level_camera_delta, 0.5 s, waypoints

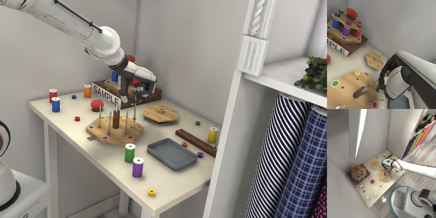R -46 472 1071, 9 99 7, 73 -12 68, 0, tips 24 55 154, 27 76 156, 9 64 90, -14 61 80, -31 60 73. Camera 587, 5 41 91, 99 -12 0

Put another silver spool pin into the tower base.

R490514503500499501501t500503499i500497499m500500500r499500500l500500500
